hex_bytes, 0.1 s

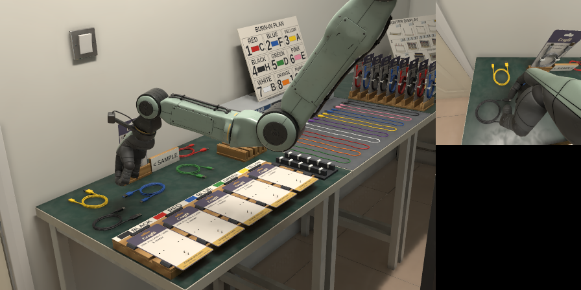R -293 608 1252, -22 88 -42, -36 33 87, 8, tips 22 37 129, 24 76 131, 8 52 89, -13 49 79. Base. Camera 679, -1 37 93, 100 4 0

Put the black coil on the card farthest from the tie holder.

84981783579278C759EF3800800800800800800800800800800800800800800800
